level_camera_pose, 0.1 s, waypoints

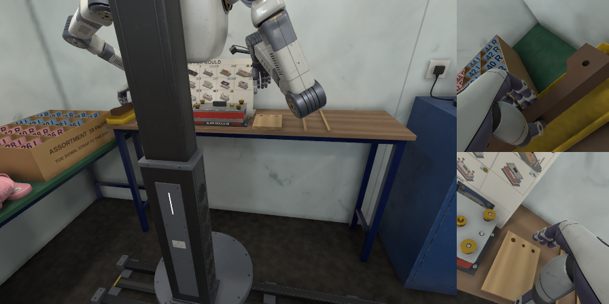R 123 230 1072, 0 100 0, 29 0 96, 96, tips 15 -12 123, 21 104 125, 4 106 125, -12 107 122, -28 104 102. L -591 344 1347, -10 99 3, 94 10 -32, 22, tips 15 -29 124, 20 -65 126, 4 -66 125, -13 -66 122, -28 -62 110. Base. Camera 1234, -2 45 89, 100 5 0
R531557518500600500529500596096t500500500i500500500m500500500r500500500l500500500 L352586587490599503594510468022t500500500i500500500m500500500r500500500l500500500 B500500500

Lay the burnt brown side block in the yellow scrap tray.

Rt500501500i500501499r500499500l501500499 L352585586490599503594511466007t501470488i501518494m500508497r501506498
